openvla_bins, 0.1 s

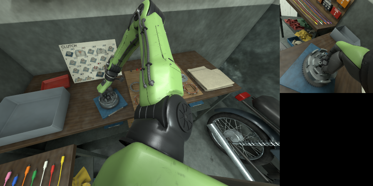R -221 26 642, 0 62 78, -82 44 -35, 15, tips 15 26 124, 15 68 126, 7 44 67, -10 42 60. Base. Head -66 52. Camera 597, 0 -61 -79

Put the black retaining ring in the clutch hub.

128 128 128 128 128 128 44 128 127 128 128 129 128 128 128 128 128 128 128 128 128 128 128 128
